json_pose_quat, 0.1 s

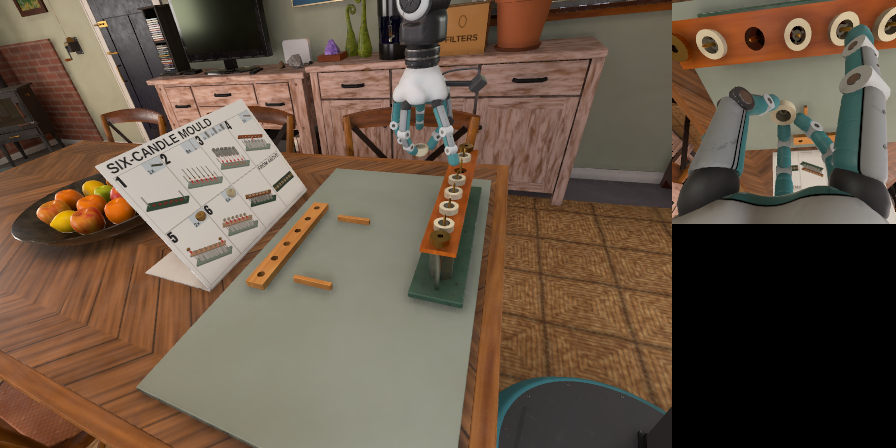R 525 -89 190, 0 0 -100, 75 66 0, 26, tips 0 -22 146, 94 -30 143, 12 17 146, -12 17 146, -100 -33 140. Base. Camera 275 525 455, 52 -64 -56, -82 -56 -12
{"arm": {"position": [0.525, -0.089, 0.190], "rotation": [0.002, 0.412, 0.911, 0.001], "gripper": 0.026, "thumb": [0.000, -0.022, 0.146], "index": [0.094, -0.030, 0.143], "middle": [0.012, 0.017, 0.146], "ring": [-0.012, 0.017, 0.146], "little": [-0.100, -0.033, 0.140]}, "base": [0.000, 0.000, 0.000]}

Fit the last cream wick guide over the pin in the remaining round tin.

{"arm": {"position": [0.489, -0.111, 0.208], "rotation": [0.001, 0.527, 0.850, 0.001], "gripper": 0.012, "thumb": [0.000, -0.015, 0.143], "index": [0.094, -0.030, 0.144], "middle": [0.009, 0.012, 0.143], "ring": [-0.009, 0.011, 0.143], "little": [-0.100, -0.032, 0.141]}}
